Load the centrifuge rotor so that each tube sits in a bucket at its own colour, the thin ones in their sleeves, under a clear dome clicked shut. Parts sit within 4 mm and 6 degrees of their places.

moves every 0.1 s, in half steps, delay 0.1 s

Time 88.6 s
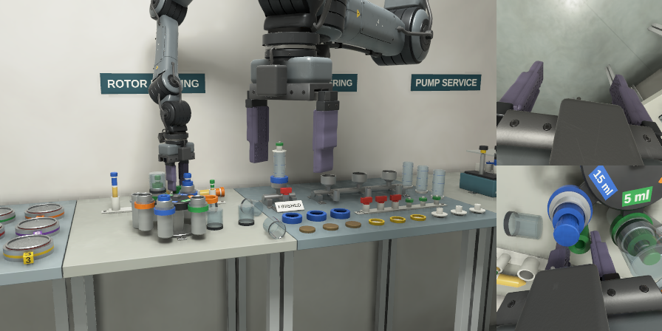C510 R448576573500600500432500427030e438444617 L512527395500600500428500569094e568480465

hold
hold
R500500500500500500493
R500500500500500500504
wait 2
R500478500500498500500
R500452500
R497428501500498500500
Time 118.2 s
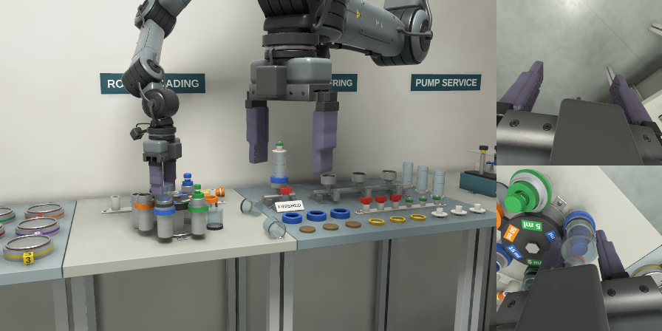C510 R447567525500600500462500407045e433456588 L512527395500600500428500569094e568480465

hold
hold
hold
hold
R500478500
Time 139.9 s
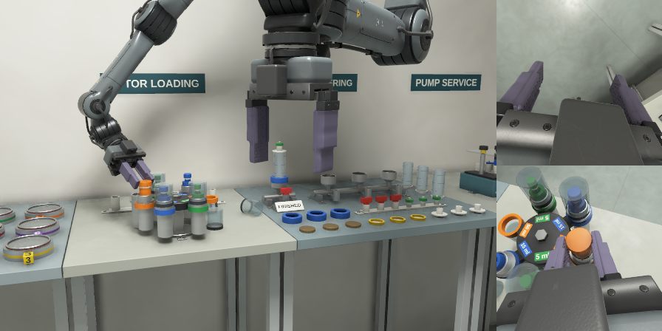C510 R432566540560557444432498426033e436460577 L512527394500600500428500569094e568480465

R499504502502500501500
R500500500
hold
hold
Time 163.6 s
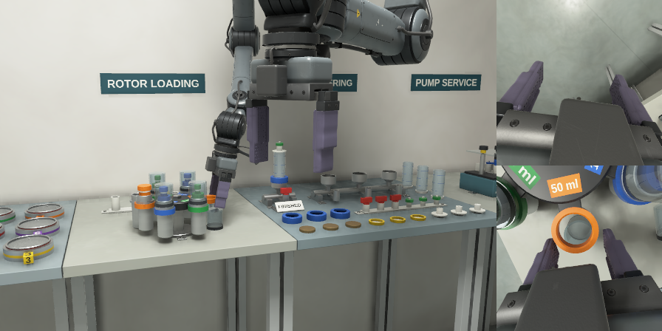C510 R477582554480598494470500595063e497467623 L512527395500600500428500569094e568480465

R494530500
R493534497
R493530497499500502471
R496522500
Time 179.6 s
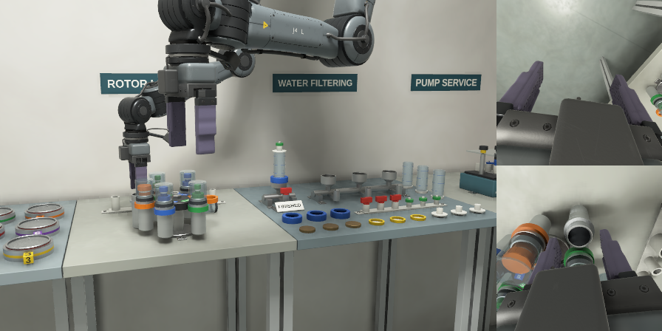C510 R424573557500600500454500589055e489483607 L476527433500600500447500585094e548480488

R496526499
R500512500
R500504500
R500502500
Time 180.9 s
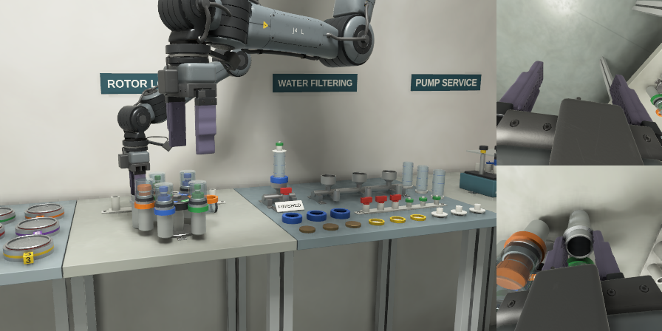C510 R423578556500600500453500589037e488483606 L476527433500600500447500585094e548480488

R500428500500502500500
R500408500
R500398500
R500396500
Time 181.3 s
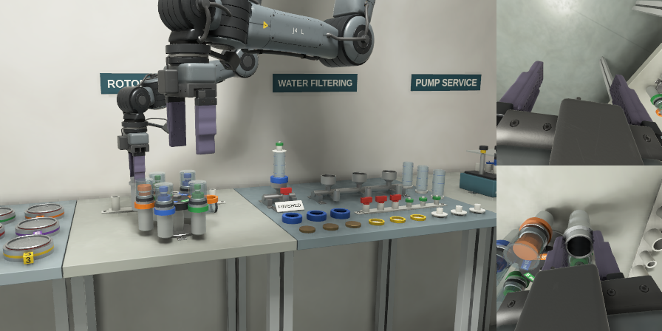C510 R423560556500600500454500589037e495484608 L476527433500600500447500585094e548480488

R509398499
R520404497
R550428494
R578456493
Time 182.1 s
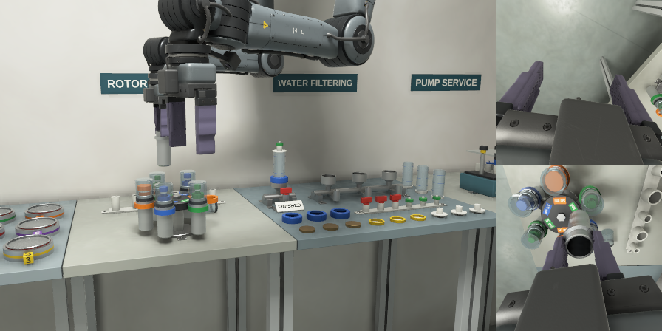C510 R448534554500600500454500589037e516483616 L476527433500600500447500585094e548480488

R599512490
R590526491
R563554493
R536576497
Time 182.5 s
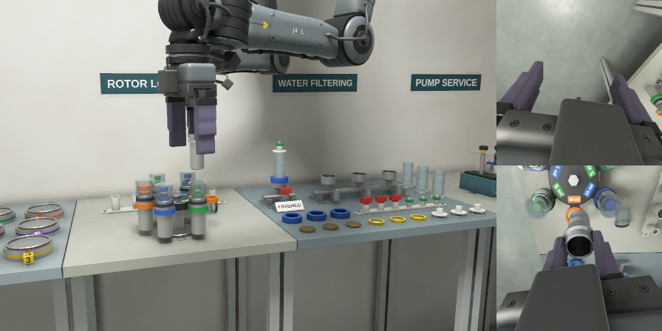C510 R469539552500600500454500589037e517481629 L476527433500600500447500585094e548480488

R512568498
R502548501500500500500
R499524502
hold
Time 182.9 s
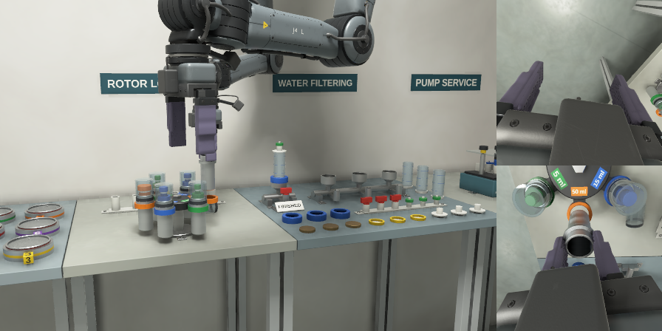C510 R472552552500600500454500589037e513481630 L476527433500600500447500585094e548480488

hold
hold
hold
R501512498
R501526498
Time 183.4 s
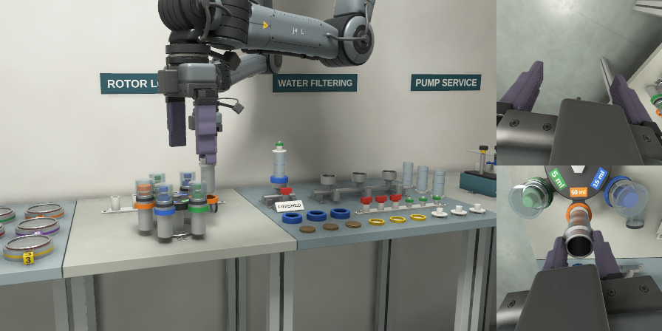C510 R472553552500600500454500589037e513481630 L476527433500600500447500585094e548480488

R500534500
R499540502497500501500
R499554502e476502501
R500564500
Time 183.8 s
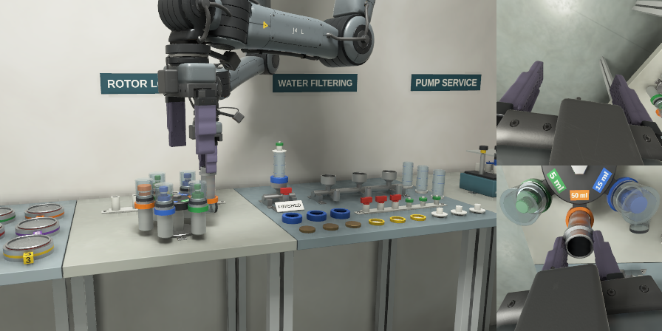C510 R472561552500600499454501589037e509481630 L476527433500600500447500585094e548480488

R498558499
R502546501500500500513
R502528501
R500510500
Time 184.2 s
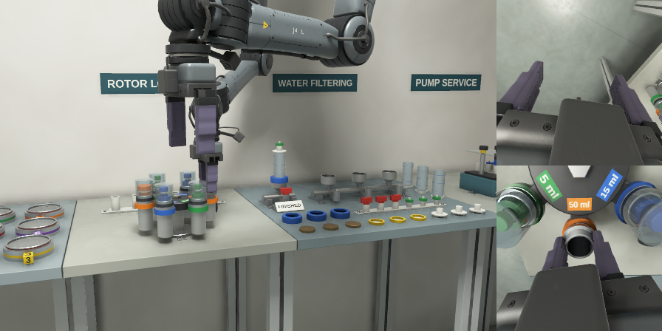C510 R472573552500600499454500589037e505482628 L476527433500600500447500585094e548480488

hold
R500500500
hold
hold
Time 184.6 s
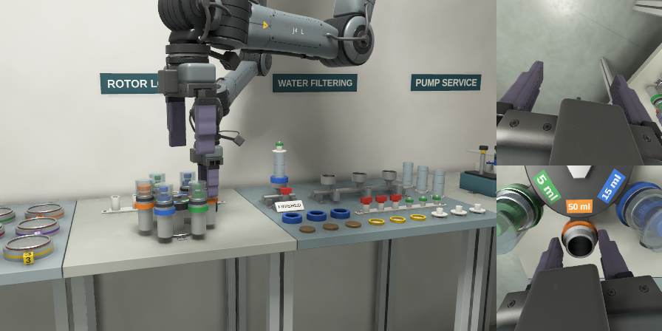C510 R472574552500600499454500589050e505482628 L476527433500600500447500585094e548480488

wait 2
R500478500
R497452503501498498494
R486434518499490497500
R473426535498484495500
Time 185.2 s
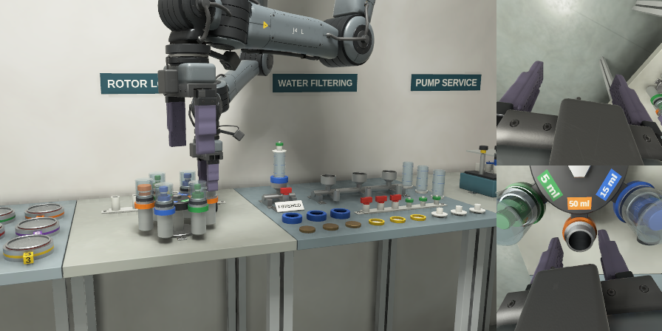C510 R471567553500600499453501588050e509481630 L476527433500600500447500585094e548480488

R454438555500482496500
R441456571500480496500
R435470582500480496500
R437482582500480496500
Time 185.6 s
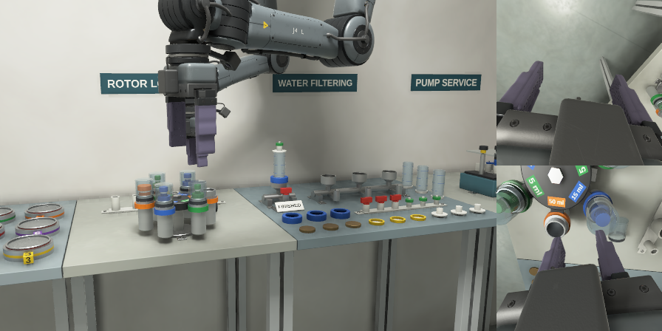C510 R460554566504600498440504580044e523481624 L476527433500600500447500585094e548480488

R437490576500480496500
R442496569500482496500
R456498556499488497500
R466500542499490497500
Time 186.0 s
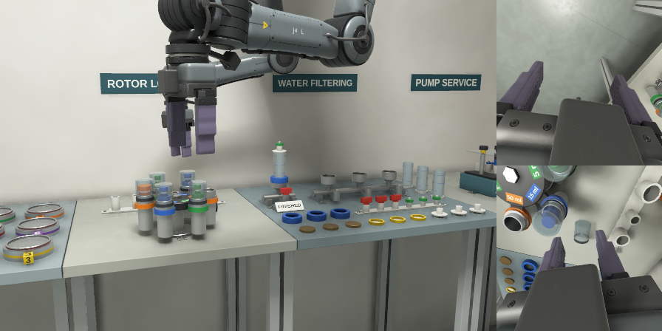C510 R448552583508600497430507571044e523482610 L476527433500600500447500585094e548480488

R462504547499488497500
R451506558499486497500
R444512570500484496500
R437520576500482496500
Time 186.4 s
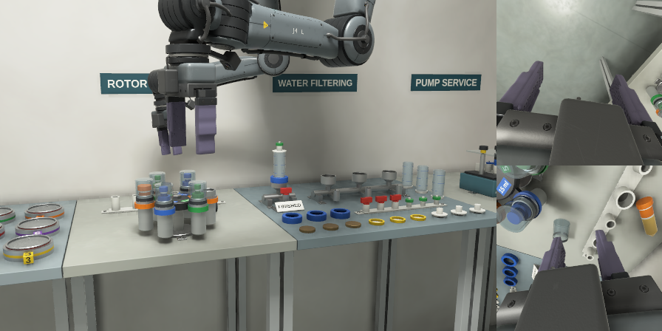C510 R439554594510599497424510564044e513484605 L476527433500600500447500585094e548480488

R437532576499480497500
R441546573499480497500
R449562562498480495500
R458576550498480495500
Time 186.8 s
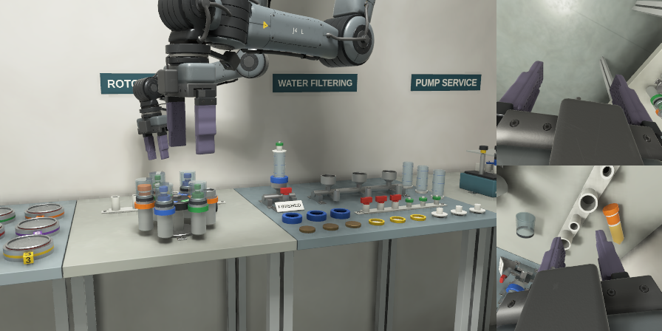C510 R425562611514599497415514551044e495484617 L476527433500600500447500585094e548480488

R473588535499482497500
R487590523499484497500
R496574511499488497500
R499550504
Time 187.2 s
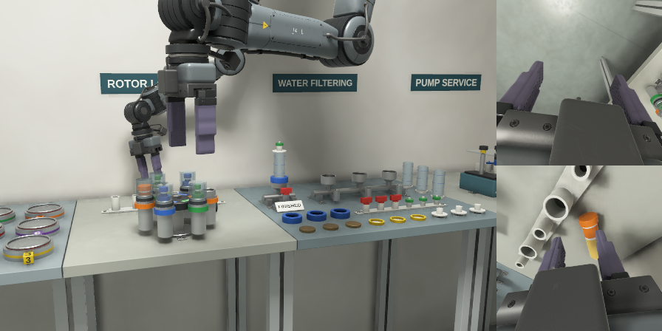C510 R420581618518598498410518539044e480479627 L476527433500600500447500585094e548480488

R503526499
R503508499
hold
hold
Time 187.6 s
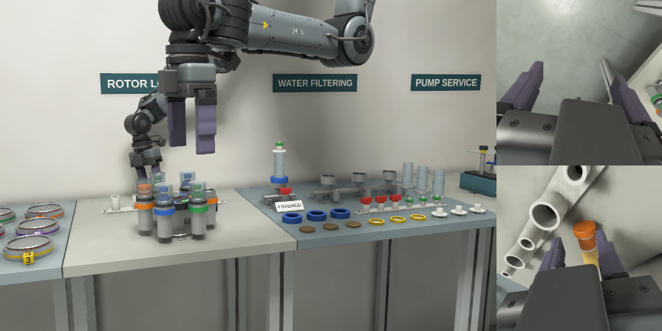C510 R420586618518598498409517538044e478478627 L476527433500600500447500585094e548480488

R501500498500498500500
hold
R498510499500498500500
R497528501500496500500
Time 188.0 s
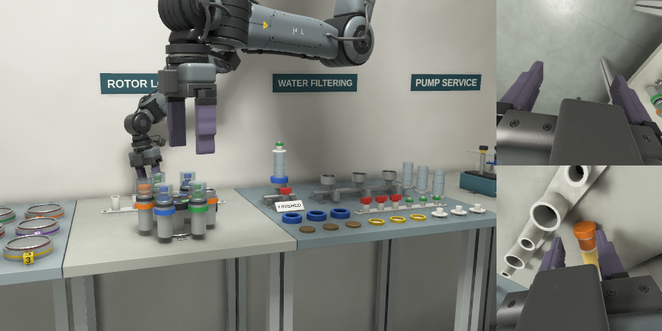C510 R420587618518598498409517537044e477478627 L476527433500600500447500585094e548480488

R497538501500494500500
R500540500
R499532502500498500482
R499518502
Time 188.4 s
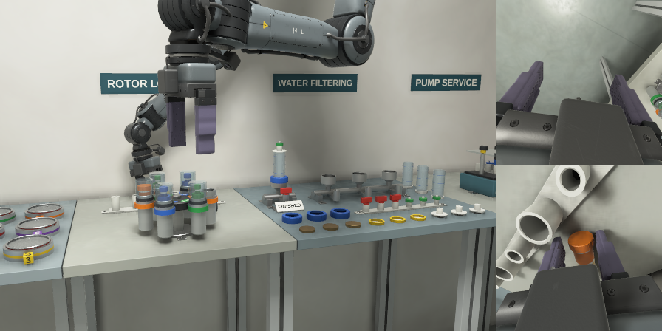C510 R420595618519598499408518534044e468476623 L476527433500600500447500585094e548480488

R500506500
hold
hold
R500502500
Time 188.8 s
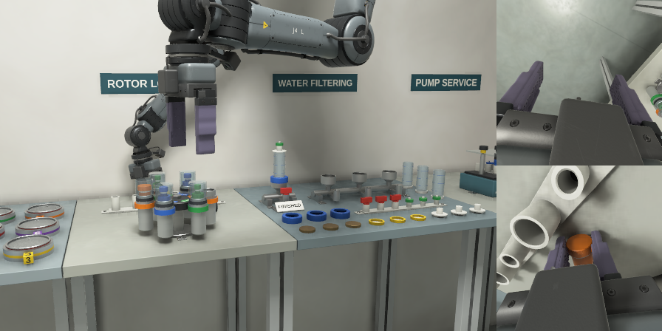C510 R419596618518598499408518534033e467475623 L476527433500600500447500585094e548480488

hold
R500502500500500500490
hold
hold
R500482500500502504500
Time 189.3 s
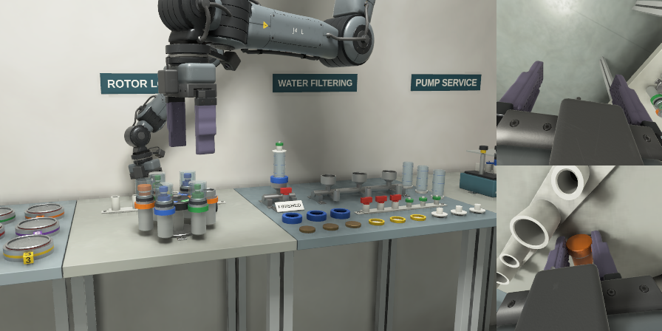C510 R419596618519598499408518534033e467475623 L476527433500600500447500585094e548480488

R498458499498502510500
R499442502495502517500e584516553
R494428498494504526500e591510558
R497416492491502529500e598506550
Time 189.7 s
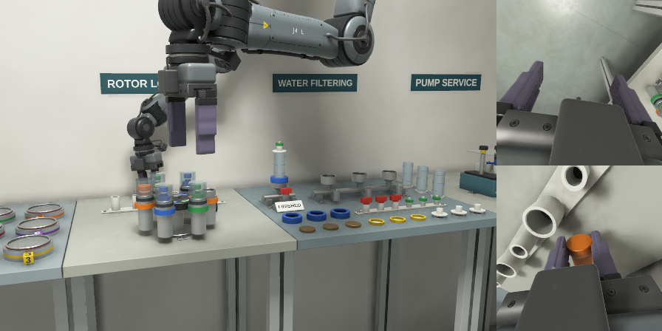C510 R419586618508600497407509535033e485479633 L476527433500600500447500585094e548480488

R501410487486502529500e601502538
R503408486484502530500e597496528
R505408483479500530500e591492521
R510408474477500530500
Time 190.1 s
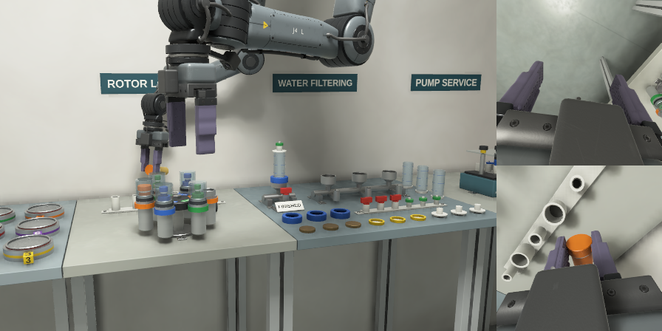C510 R419566615485598487407491536033e506478640 L476527433500600500447500585094e548480488

R517410468476498527500
R525414460473498524500
R529420455471498523500
R537430446470498520500e577486479
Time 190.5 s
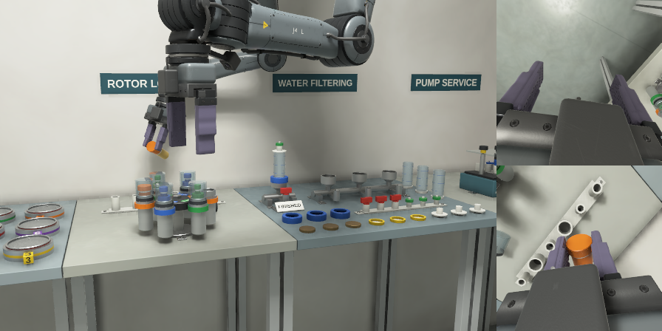C510 R424547607467589469410480538033e524475640 L476527433500600500447500585094e548480488

R546438439468498520500e577486470
R553450433467498517500e576482466
R555462432466498514500e571480462
R551472437469498513500
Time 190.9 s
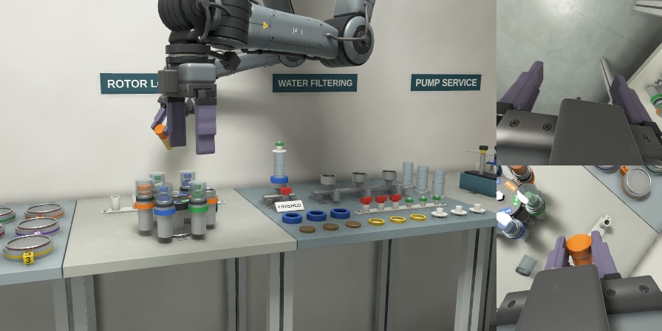C510 R434534594456574449412477542033e541471633 L476527433500600500447500585094e548480488

R546484445475498509500
R538492455478500506500
R531496461483500506500
R537498457481498505500e526484495
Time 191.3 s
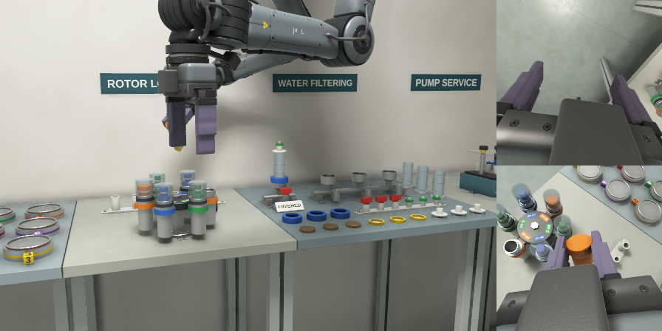C510 R444531582452560436414479546033e549468626 L476527433500600500447500585094e548480488

R548498444474498507500e527478509
R558498435467500506500e525478512
R561500429465500506500e519480516
R562506430465500506500e510490506
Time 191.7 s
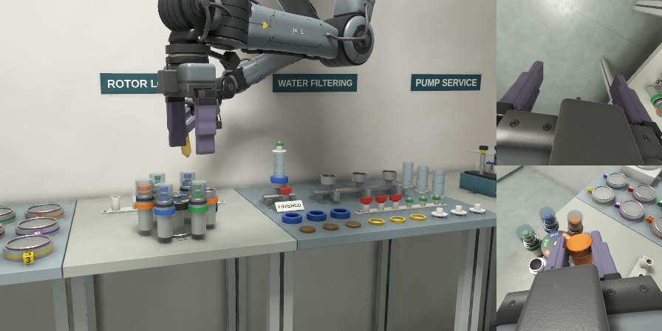C510 R455530569449542425414485549033e555464629 L476527433500600500447500585094e548480488

R562512432465502506500e502500494
R556522436465502506500e486512499
R548534446468502504500e468524498
R531540465475502503500e462530493
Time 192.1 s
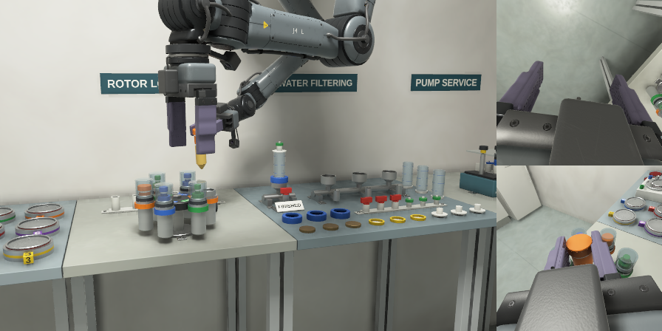C510 R468534554447519417415495553033e552466628 L476527432500600500447500585094e548480488

R516538483482500501500e462528493
R504524495
R499508502498500499500
hold
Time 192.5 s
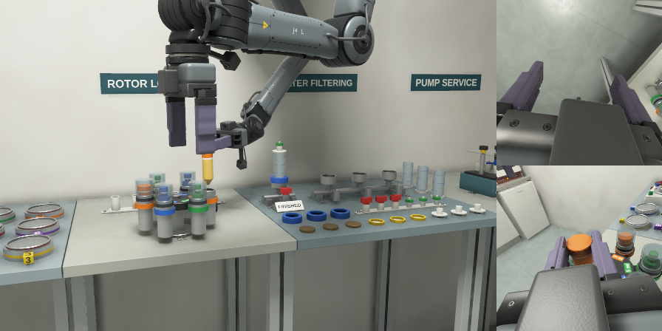C510 R471541550446509416416500554033e546470627 L476527433500600500447500585094e548480488

R500500500
hold
hold
R499510502501500503505
R501522503
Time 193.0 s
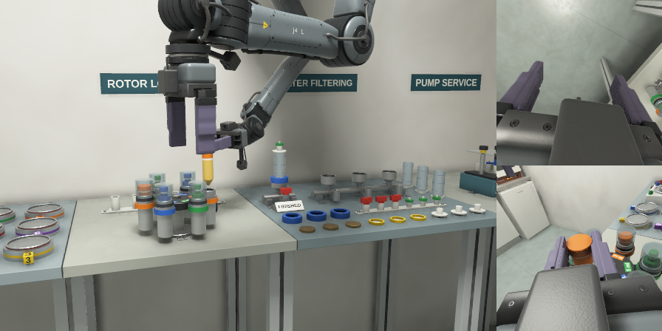C510 R471542551446509416416499554033e546470627 L476527433500600500447500585094e548480488

R501528503
R502532501
R500544500
R500556500
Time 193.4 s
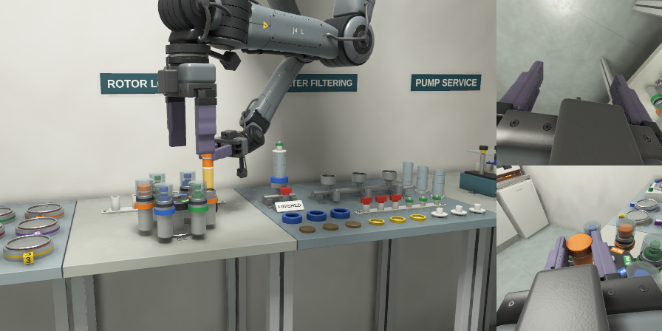C510 R471550551446509416416499554033e539474627 L476527433500600500447500585094e548480488

R498562499
R501564498
R500556500
R500542500502500501514
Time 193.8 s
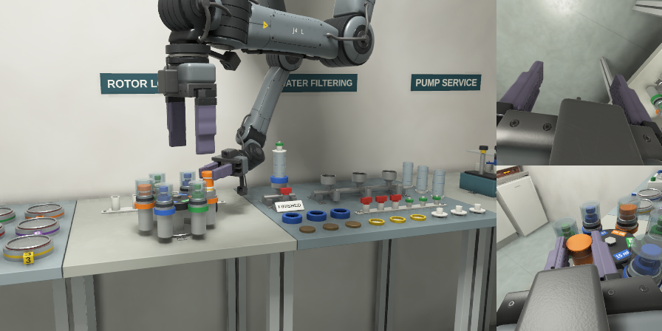C510 R471563551446508416416499554034e525480624 L476527433500600500447500585094e548480488

R500526500
R500512500
hold
hold
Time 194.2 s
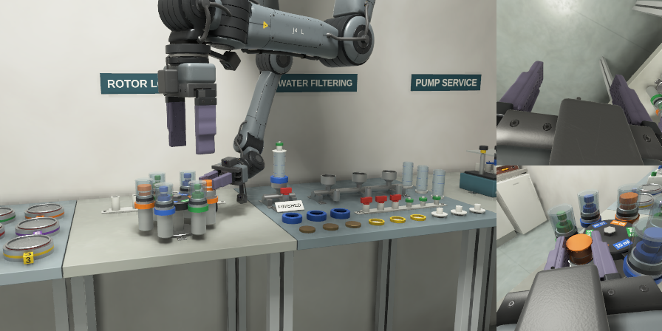C510 R471567551446509416416498554046e520481623 L476527433500600500447500585094e548480488

hold
hold
hold
hold
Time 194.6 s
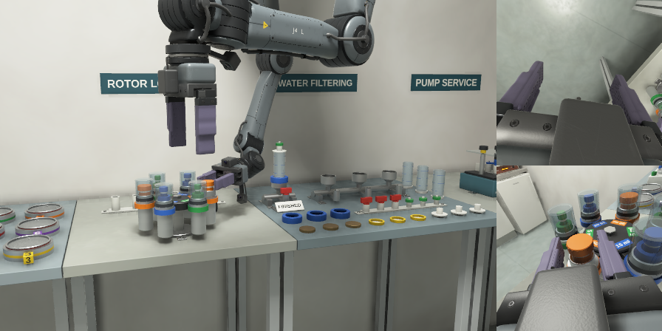C510 R471567551446509416416498554048e520481623 L476527433500600500447500585094e548480488

hold
R501478498
R501456498501500498515
R500456504508502490500
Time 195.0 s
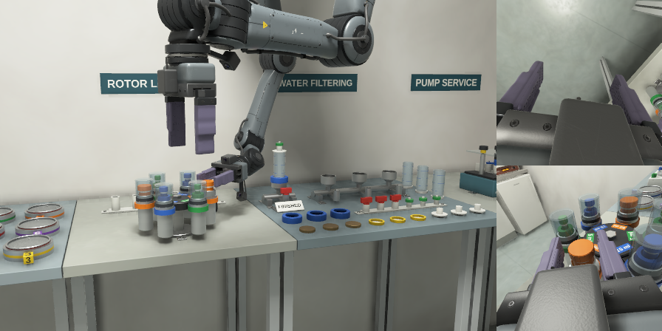C510 R471562551446509416416499554048e527479624 L476527433500600500447500585094e548480488

R496464509515506484500
R493470519519508480500
R491478529523510475500
R488486536524510473500e563460499
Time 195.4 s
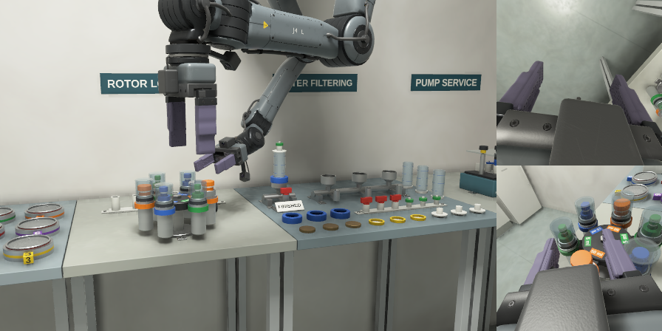C510 R470555555445530422419504559063e547470624 L476527433500600500447500585094e548480488

R486492540523510475500e542466519
R485496543523510475500e528474526
R488500545523510475500e524478516
R491502539522508477500
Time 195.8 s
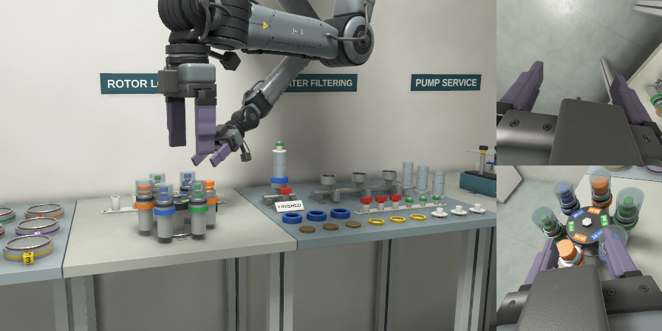C510 R467554564448554434425508566063e555464628 L476527433500600500447500585094e548480488

R491504533519508480500
R488508534519508480500
R490512537520508478500
R489516539522508477500
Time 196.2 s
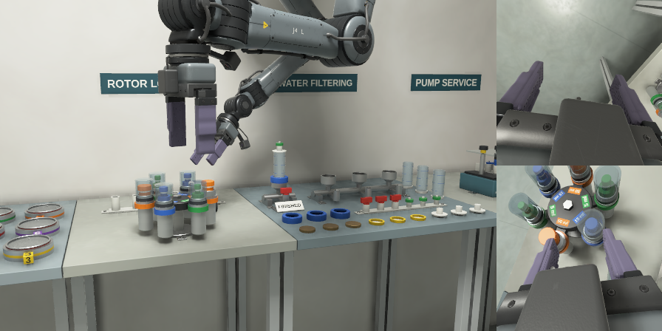C510 R465556572455571446431510572063e556463627 L476527433500600500447500585094e548480488

R491522539523508475500
R491528538523510475500
R494532536524510473500
R497538529524510473500
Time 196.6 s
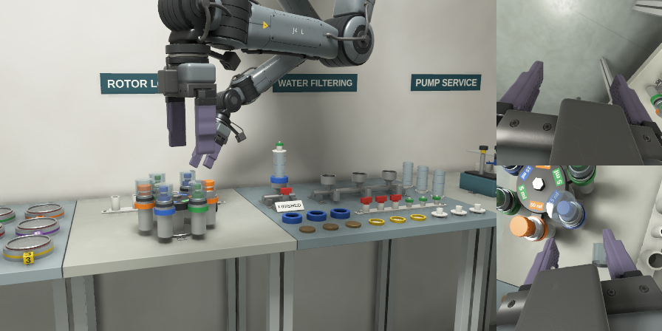C510 R463562581468587463439510578063e552466626 L476527433500600500447500585094e548480488

R498540525526508474500
R503542520526508474500
R501544518523510475500
R503544514523510475500
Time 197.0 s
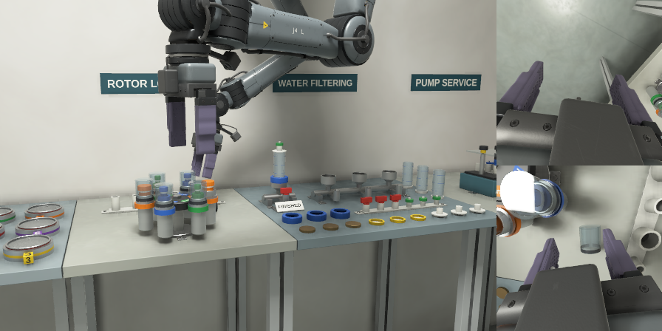C510 R463572586485597482446507584063e544472623 L476527433500600500447500585094e548480488

R504542512526510474500
R504540510526508474500
R505540509522508477500
R504536506515506484500
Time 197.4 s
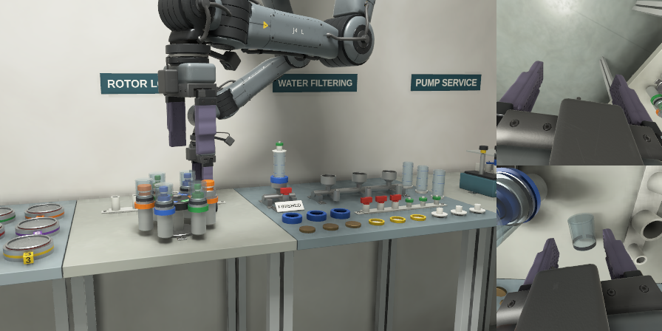C510 R464581588504600501453501588063e532478621 L476527433500600500447500585094e548480488

R501528503508504490500
R502516501
hold
R500500500
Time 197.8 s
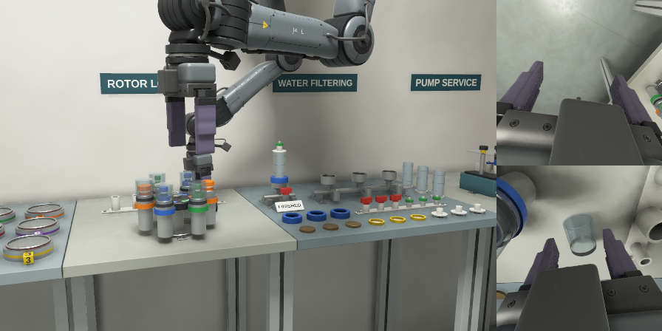C510 R465585589508600504455500589063e528480620 L476527433500600500447500585094e548480488

hold
hold
hold
R498522499500498500500
R498544499
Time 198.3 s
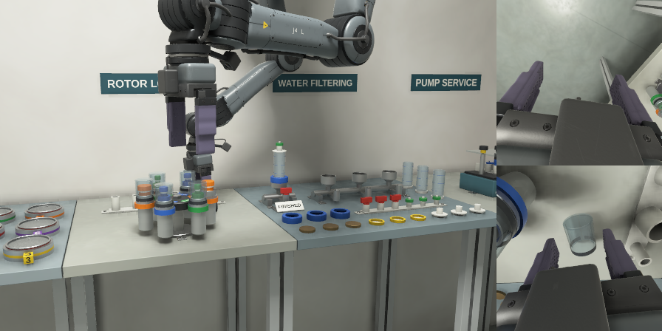C510 R465587588508600504454500589063e526480619 L476527433500600500447500585094e548480488

R497548501
R499544502500500500471
R500530500
R500514500
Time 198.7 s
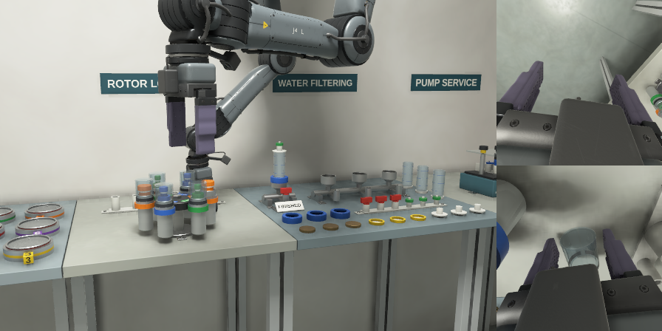C510 R464596588508600504454500589063e521482617 L476527433500600500447500585094e548480488

hold
hold
hold
hold
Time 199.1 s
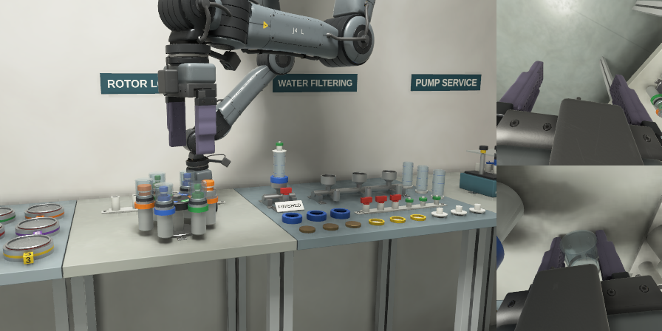C510 R464597589508600504454500589045e521482617 L476527433500600500447500585094e548480488

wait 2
R500484500497498503500
R499466497493498506500
R499458497488496514500
R494454493480492522500
